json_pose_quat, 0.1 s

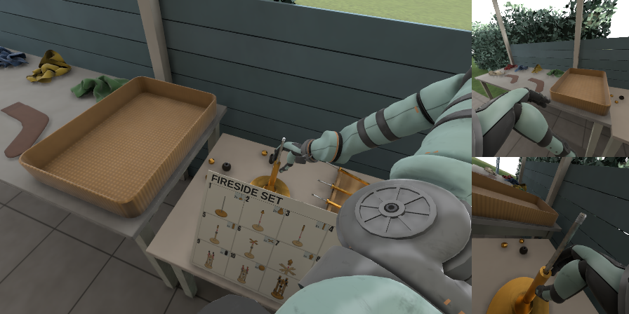R 359 -476 167, 15 30 -94, 93 -36 4, 29, tips 12 18 104, 17 61 105, 3 60 105. L 461 358 410, -12 -63 -77, -98 18 0, 81, tips 13 10 103, 18 -89 104, 3 -90 105. Base. Head -39 44. Camera 96 -52 701, 51 -46 -73, -63 -78 5
{"right": {"position": [0.359, -0.476, 0.167], "rotation": [0.083, -0.809, -0.561, -0.151], "gripper": 0.029, "thumb": [0.012, 0.018, 0.104], "index": [0.017, 0.061, 0.105], "middle": [0.003, 0.060, 0.105]}, "left": {"position": [0.461, 0.358, 0.410], "rotation": [0.263, 0.601, -0.723, 0.218], "gripper": 0.081, "thumb": [0.013, 0.010, 0.103], "index": [0.018, -0.089, 0.104], "middle": [0.003, -0.090, 0.105]}, "base": [0.000, 0.000, 0.000], "head": [-0.679, 0.760]}

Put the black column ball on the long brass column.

{"right": {"position": [0.355, -0.486, 0.197], "rotation": [0.084, -0.808, -0.563, -0.152], "gripper": 0.030, "index": [0.017, 0.060, 0.105]}, "left": {"position": [0.460, 0.359, 0.411], "rotation": [0.264, 0.601, -0.723, 0.218]}}
